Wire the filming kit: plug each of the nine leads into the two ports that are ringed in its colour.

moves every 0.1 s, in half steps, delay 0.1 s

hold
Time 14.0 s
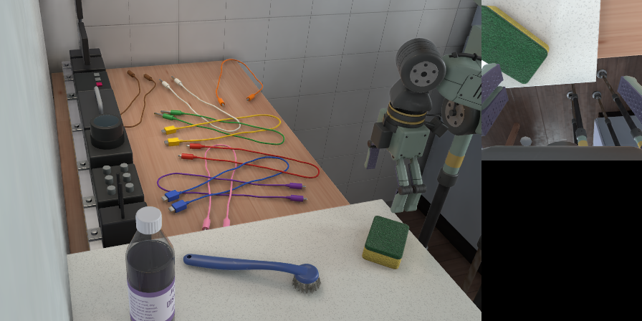C534 R576641441500600500476500597120e663604440

Re498512494
Re493524488
hold
Re496512494
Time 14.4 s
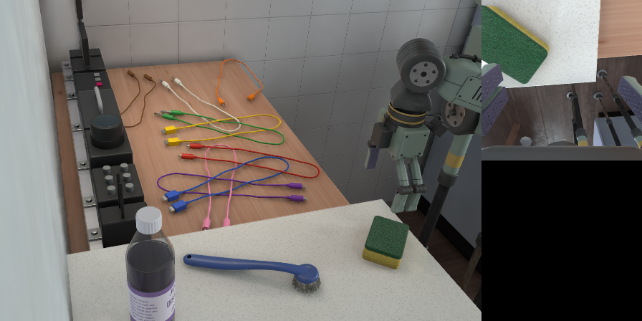C534 R576641441500600500476500597120e663606439

hold
hold
hold
B501498500
B505494501
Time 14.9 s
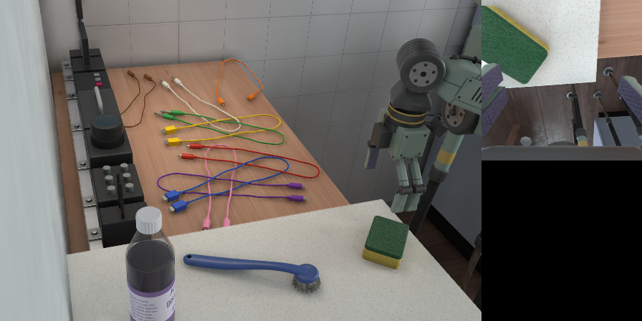C534 R576641441500600500476500597120e662607438

B509489502
B513483503
B516478504
B520474505
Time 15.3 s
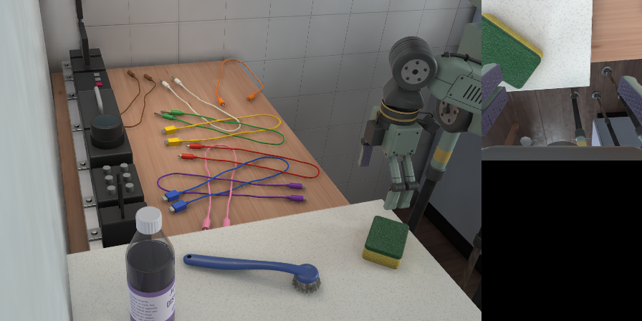C534 R573641443500600500475500597120e658607441

B523470505
B526466506
B527463506
B529461507
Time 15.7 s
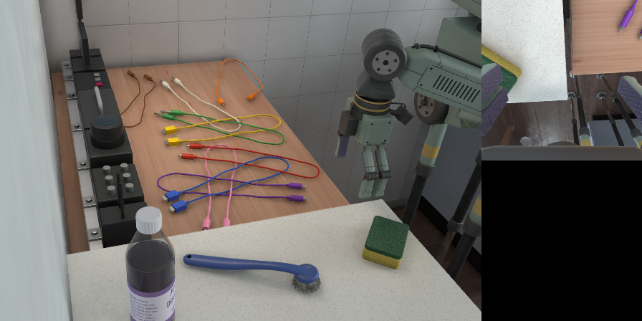C534 R562641452500600500474500597120e648607450

B531460507
B533458507
B534456508
B533456508
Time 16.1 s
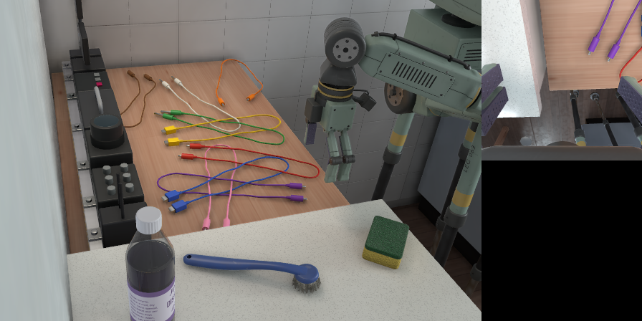C534 R547641462500600500472500596120e632607462

B532457507
B532459507
B532459507
B529462507
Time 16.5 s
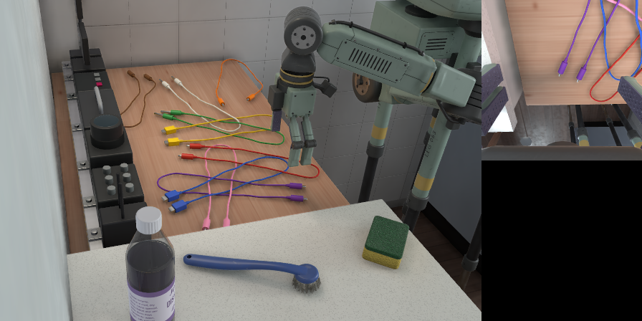C534 R532641472500600500470500595120e616607475

B526465506
B524468506
B522472505
B518476504
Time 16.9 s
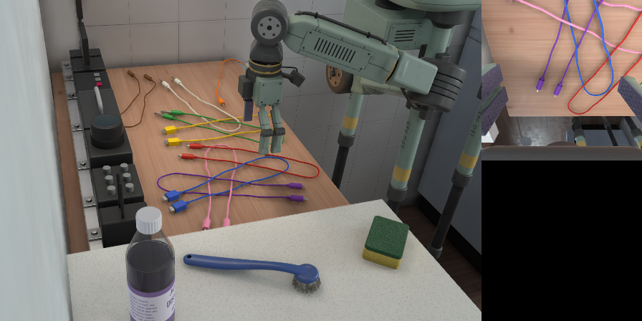C534 R516641482500600500468500595120e602607486

B515480503
B510486502
B507491502
hold
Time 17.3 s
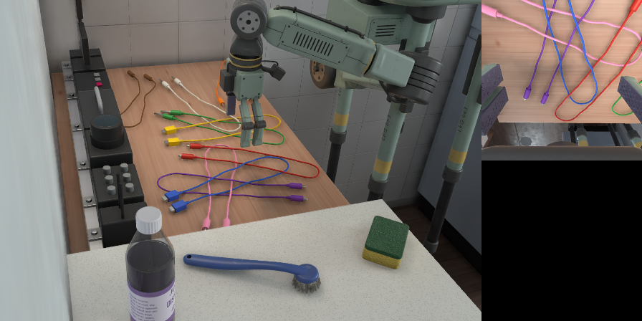C534 R508641487500600500467500594120e594607491

hold
hold
hold
hold
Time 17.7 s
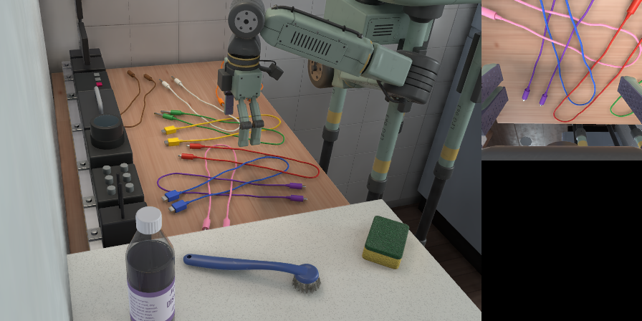C534 R508641487500600500467500594120e593607492

E501500
E516502
E541504
E565507
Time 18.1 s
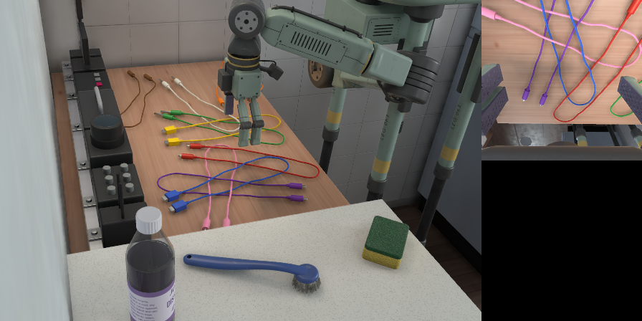C534 R508641487500600500467500594120e593607492

E571507
E554505
hold
hold
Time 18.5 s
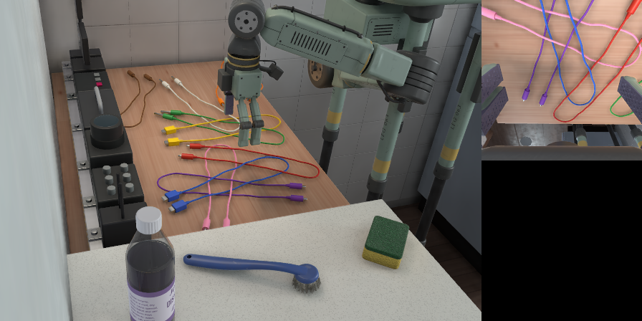C534 R508641487500600500467500594120e593607492

hold
hold
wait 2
R488506511500502500460
R474514525500504500460
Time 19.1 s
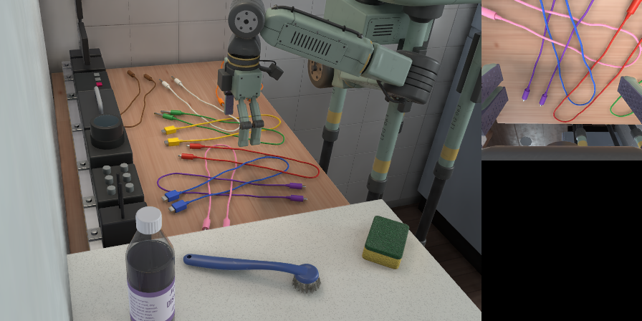C534 R508641487500600500467500594120e593607492

R462522535500512500460
R456526540500518500460
R453526543500520500460e459506490
R455526544500520500460e458504492
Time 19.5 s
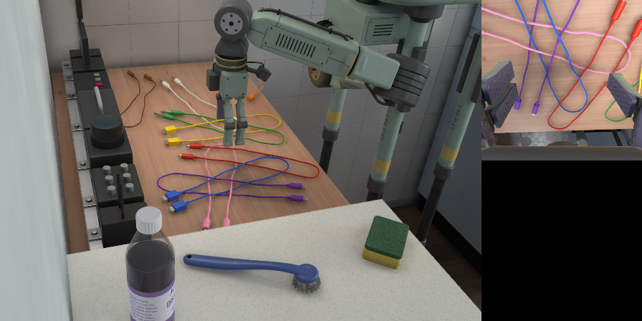C534 R502644493500600500473500596102e587609490

R455528544500522500460e454506492
R456532542502522501460e458512492
R459536539502520501461
R460540537499520502500
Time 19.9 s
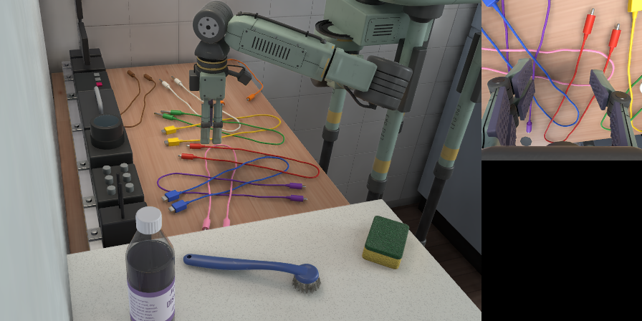C534 R491651503501600500490500599061e577610488

R465546532499520502500
R470550530500518500500
R478544522500512500500
R485530512500506500500
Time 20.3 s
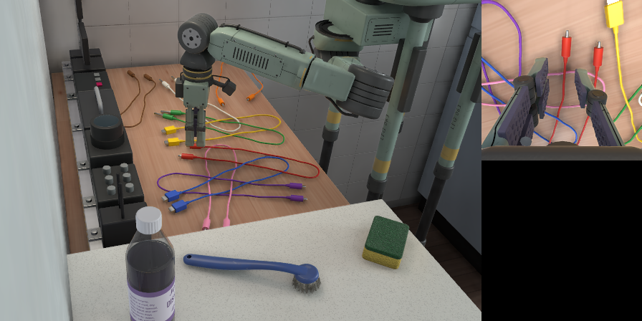C534 R483661510500600500504500600031e569615487

R494514504
hold
hold
R500500500
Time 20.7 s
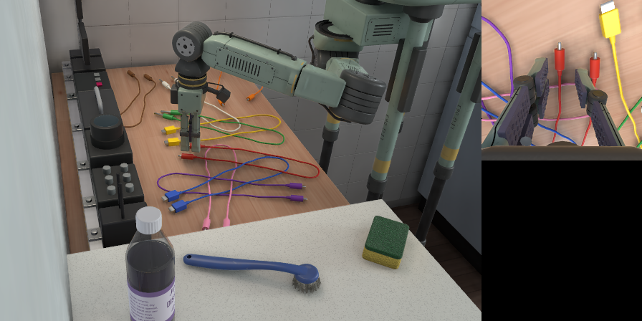C534 R481665512500600500507500600031e567617486

hold
R500504500
R501508498e504500499
R501512496e509500499
R501510496
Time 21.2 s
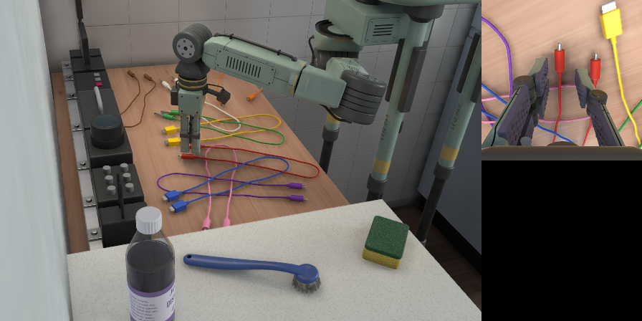C534 R481666511500600500507500600031e567617486

R503510497
R501512496
R501512496
R501512498
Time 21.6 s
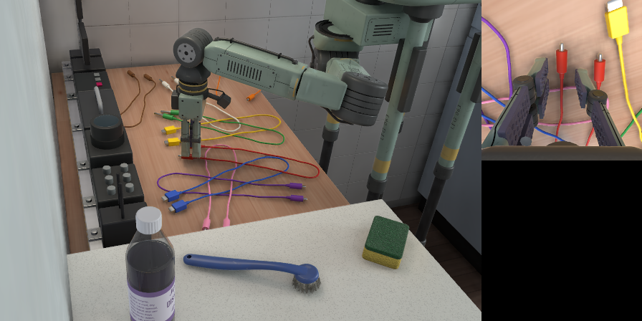C534 R482668511500600500507500600031e568618486

R501510498
R501510498501498503500
R500510500
R500510500500500500500
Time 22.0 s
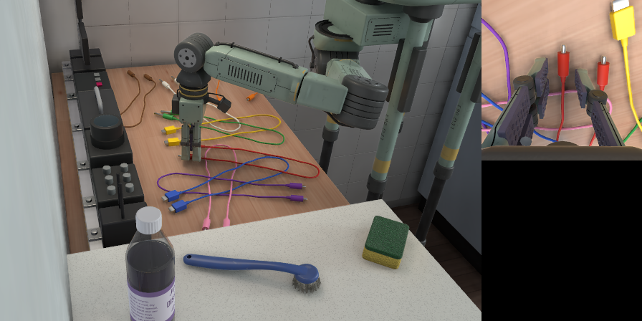C534 R482671510499600500506500600031e568620485

R500512500
R500512500
R500512500
R500510500
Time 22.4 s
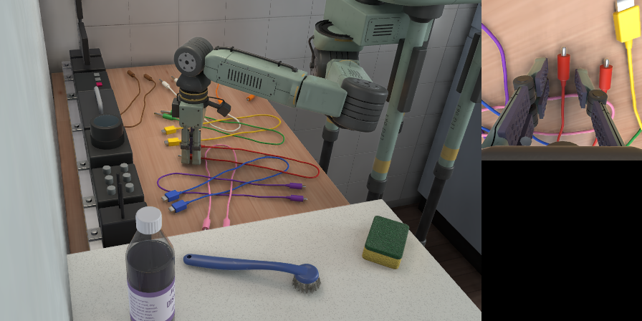C534 R482673510500600500506500600031e568621485

R500512500
R500500500
hold
hold
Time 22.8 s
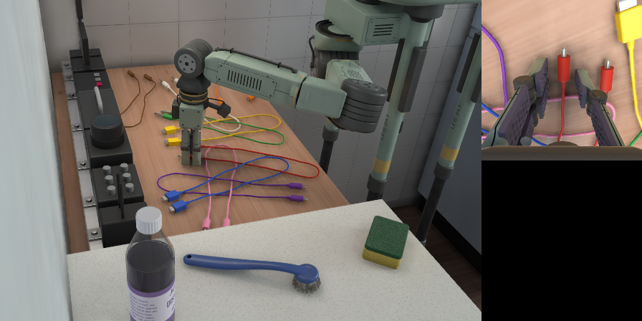C534 R482674510500600500506500600031e568622485

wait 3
R500498500
R499496502500500500469
hold
hold
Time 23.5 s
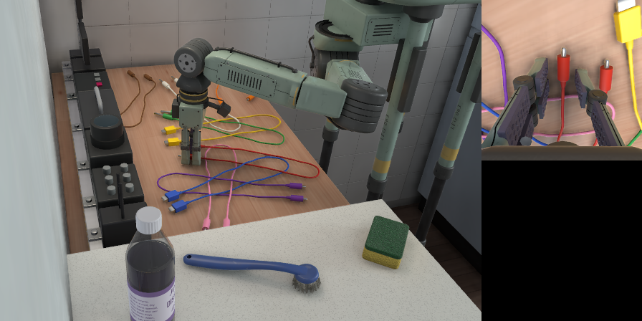C534 R482673510500600500506500600031e568622485

hold
hold
hold
hold
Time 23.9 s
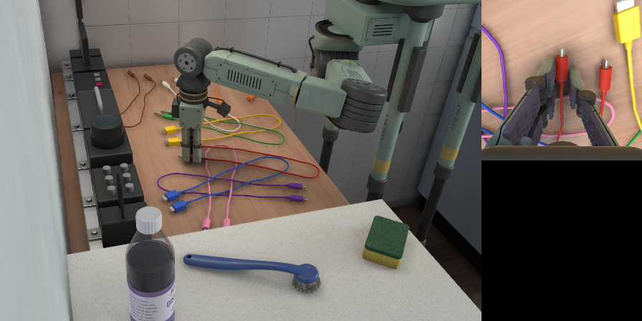C534 R482673510500600500506500600013e568622485

hold
hold
hold
hold
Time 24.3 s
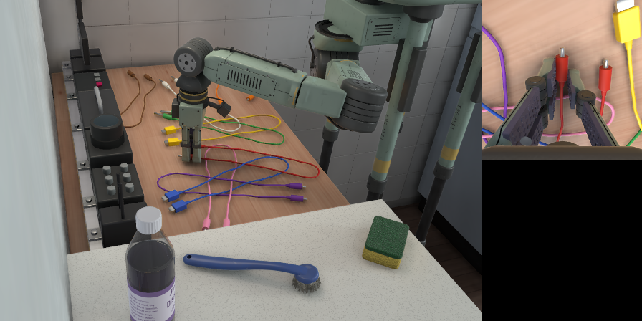C534 R482673510500600500506500600012e568622485

hold
R499484497
R495466496500498500500
R487452489500488500500
R475450481500478500500
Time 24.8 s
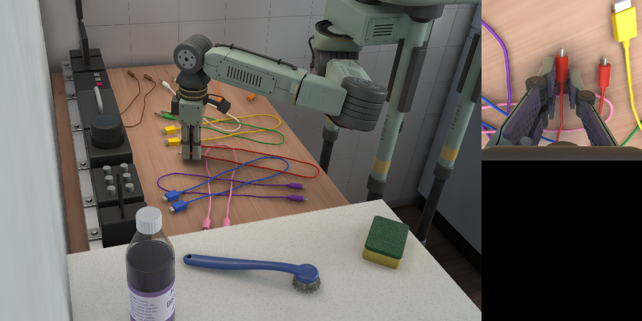C534 R482671510500600500506500600012e568620485

R466464471500470500500e471472509
R458480464498468499500e465478509
R453492460498466499500e463486508
R450502461499466502500e461494508
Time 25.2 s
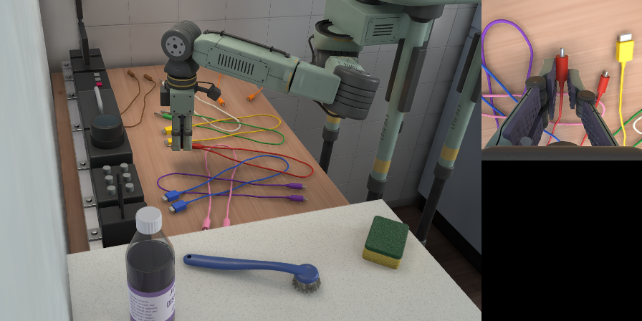C534 R476662505500600500489500599012e562615487

R447508464499474502500
R445510470499482502500
R450508478
R465506486
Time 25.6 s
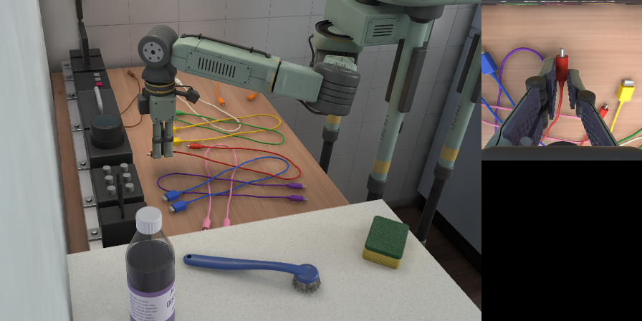C534 R464663497500600501467500594012e553615489

R483504494
R494502498
hold
hold
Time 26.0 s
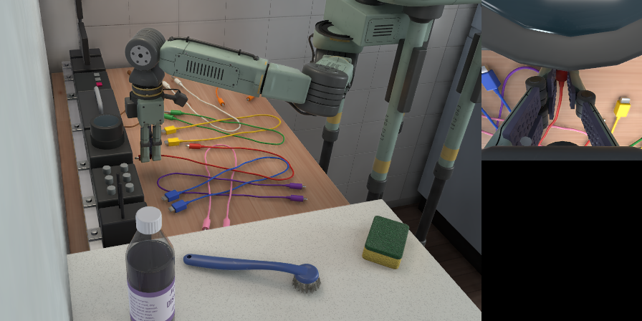C534 R459664495500600500466500594012e548616489

R498500499
R492498497
R489498496
R489500496
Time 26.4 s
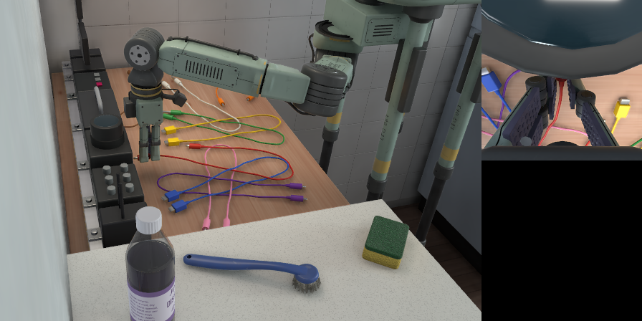C534 R458664495500600500466500594012e548616490

R490500499498498499500
R491500497
R489500496500500500500e490494505
R489500496
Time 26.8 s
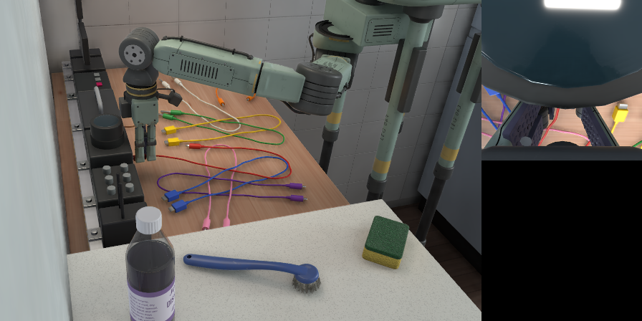C534 R456664494500600500465501594012e545616490

R487500495499500502500
R486500493498500506500
R484500492
R484500492498500506500
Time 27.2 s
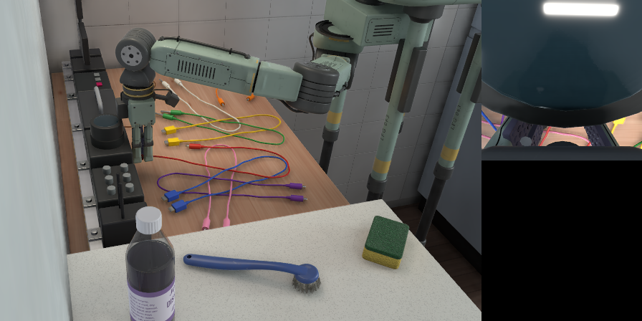C534 R454664494500600500466500594012e544616491

R482498491495498507500
R478498490
R472498488497500509500
R469498487497500509500
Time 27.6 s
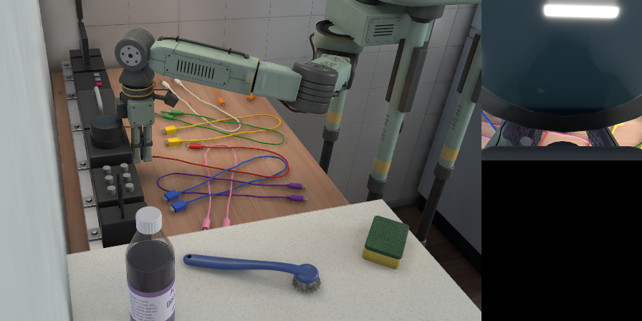C534 R454664493500600500465500594013e543616491

R469498487
R498504499500500500500
R498504499499500502500
hold
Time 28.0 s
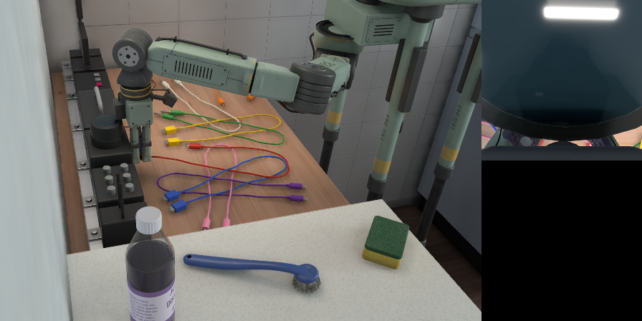C534 R454664493501600500465500594012e542617491

hold
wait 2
R498502499
R500502500
hold
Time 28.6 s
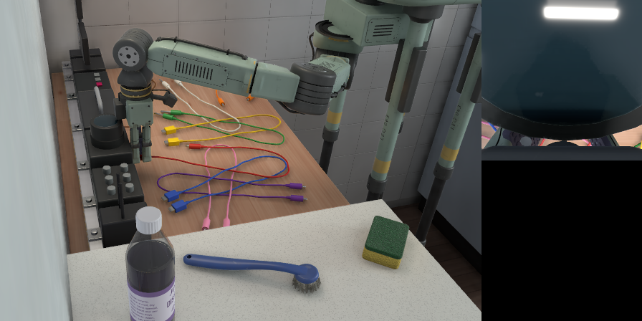C534 R454664493501600500466500594012e542617491

hold
R500502500500500500510
R502500501502500501519
R507488509
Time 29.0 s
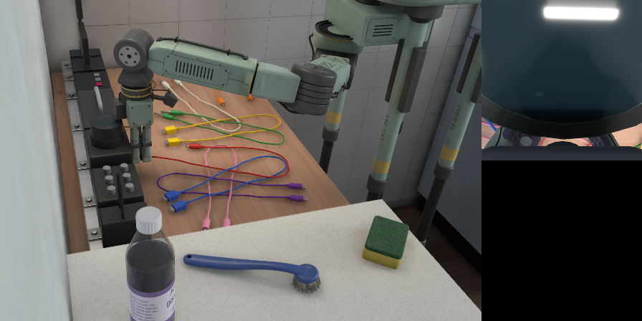C534 R454664493500600500466500594013e543617491

R514474522
R520474552e516478502
R525482579500498500500e519480500
R529492597500494500500e515482501
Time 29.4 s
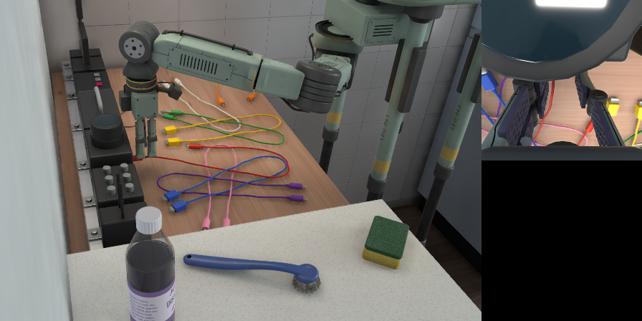C534 R456660499500600501465499594032e545615491

R529500604500490500500e508484503
R527504605501486498500e501486504
R527504605501486498500e495484507
R527504603503486499500e490484509
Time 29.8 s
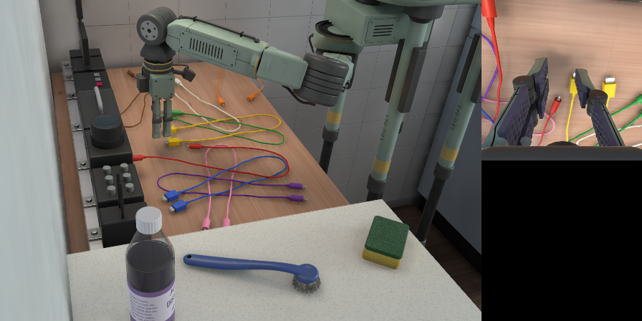C534 R462660520500600500459500591032e547611491

R526504596502488501500e488486509
R519504572e487490508
R511502546501496498500
R505502523503498499500
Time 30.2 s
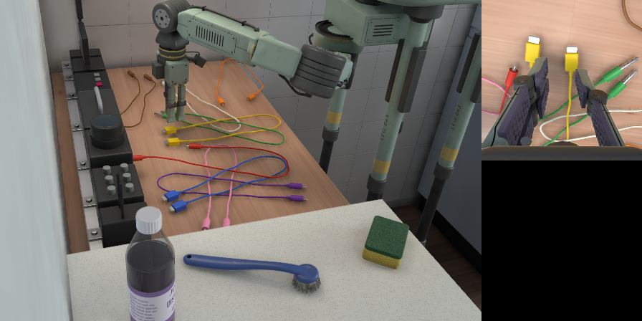C534 R468661539499600499452500588032e545608493

hold
hold
hold
R500514500
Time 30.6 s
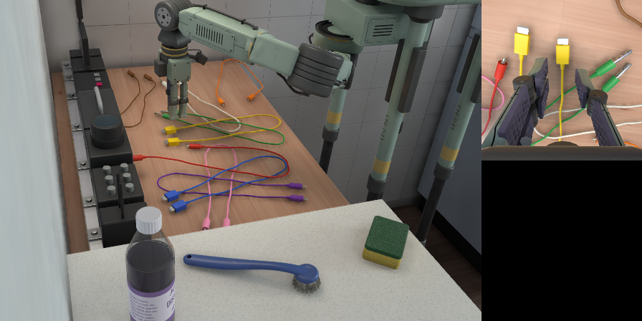C534 R468661542500600500451500587032e545607494

R500530500500502500500
R497546501
R497552501498502499500
R500544500e497512497
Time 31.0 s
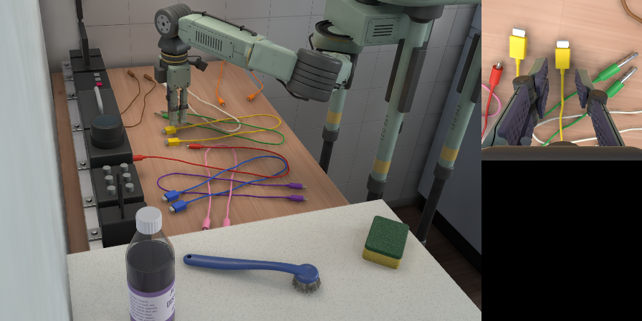C534 R468666542500600500452500588032e544610493

R500528500
R500512500
hold
hold
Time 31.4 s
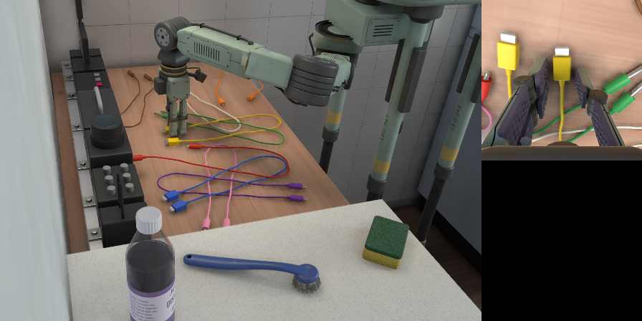C534 R468673542500600500453500588032e543612492

R500500500502500501469
hold
R500500500500500500500
hold
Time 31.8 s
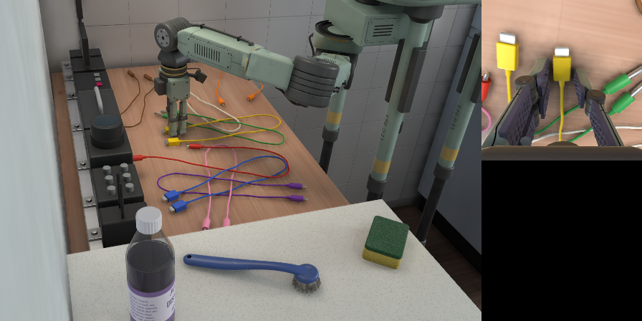C534 R468673542500600501453500588025e543613492

hold
hold
hold
hold
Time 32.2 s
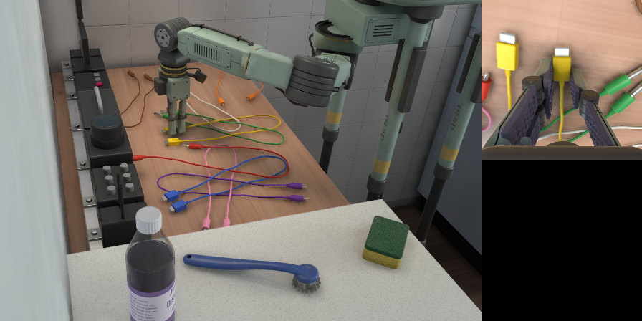C534 R468673542500600500453500588018e543613492

hold
hold
R499482497
R498462493
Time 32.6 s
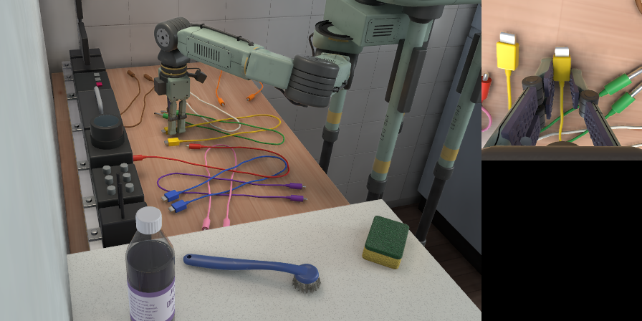C534 R468673542500600500453500588018e543613492

R494442475500504500500
R488436456500508500500
R480452429500510500500e515490499
R476474411500512500500e512500496
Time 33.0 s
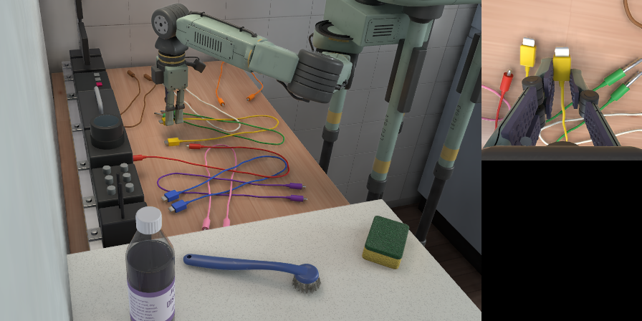C534 R467664538500600500454500589018e545610492

R473490395500514500500e509512493
R471500395498514499500e505516493
R471510403497510501500e495516496
R470518415497506501500e491520497
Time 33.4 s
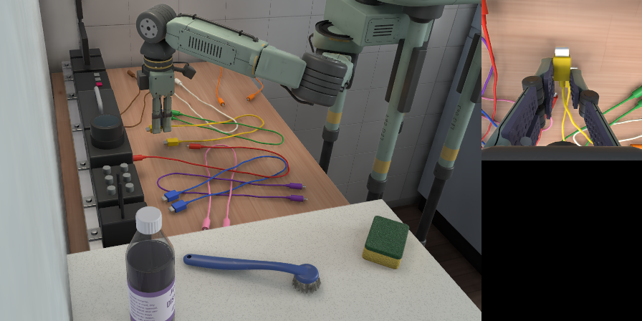C534 R462659519500600501463499593018e547612491

R476522443e490516499
R483524471
R489514490
hold
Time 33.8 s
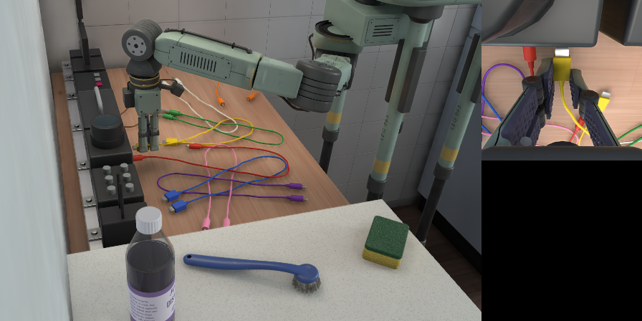C534 R456663503500600500466500594018e545615491

R500502500
hold
hold
hold
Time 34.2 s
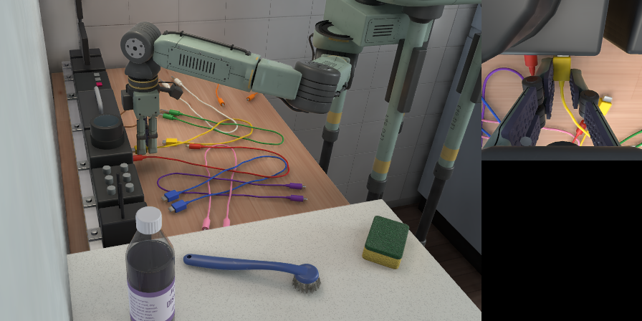C534 R456664503500600500466500594018e544616491

R497500501
R494500500
R490500499
R489500496
R489500496
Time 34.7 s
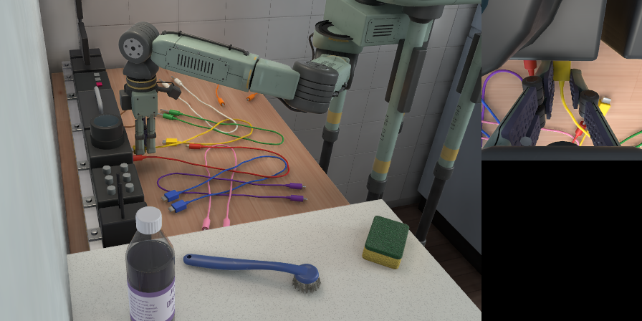C534 R455664503500600500466500594018e543616491

R491500497
R489500496
R487500495499500502500
R485500495499500504500
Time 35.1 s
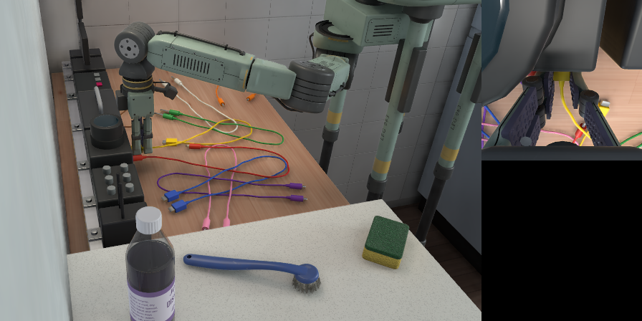C534 R453664502501600500466500594018e541616492

R485500495498500506500
R484500492498500506500
R482500491497500508500
R478500490
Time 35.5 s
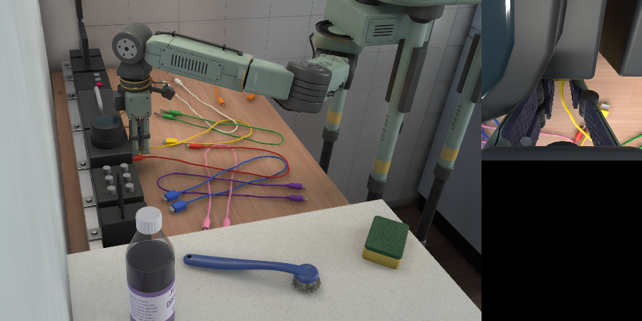C534 R452664502500600500466500594018e540616492

R474500489497500509500
R470500488
R498504499500500500500
hold
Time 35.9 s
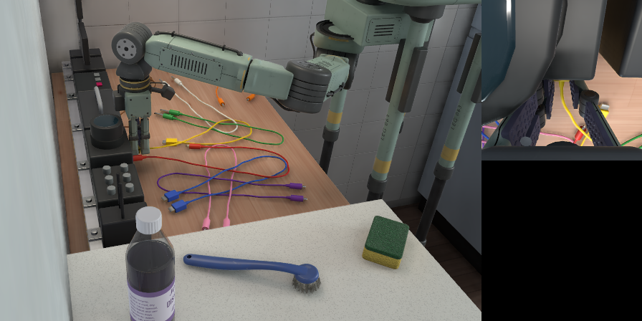C534 R451664502500600500466500594018e539617492

hold
R498504499
hold
hold
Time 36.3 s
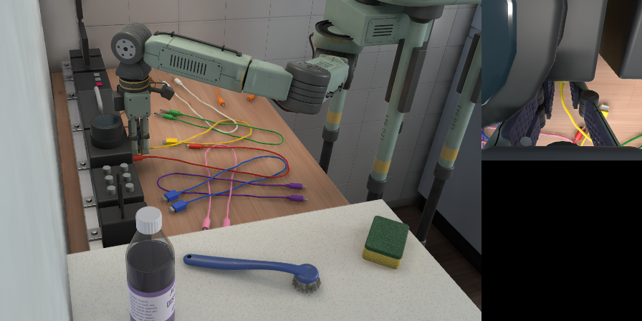C534 R451664502500600500466500594018e540617492

R500504500
hold
hold
R500500500500500500500
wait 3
R502502501500500500510
R504502501500500500508
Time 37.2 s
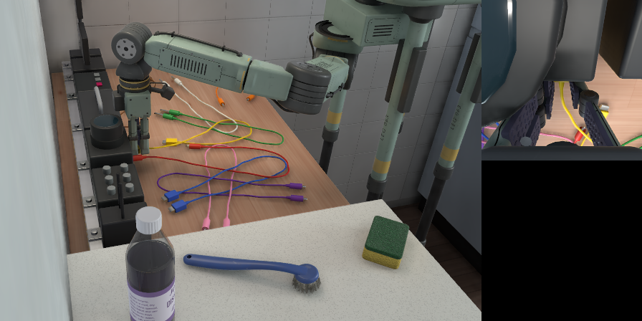C534 R451664502500600500466500594018e540617492

R507490509
R512476519500500500522
R518472546500502500500
R521480573503506499500
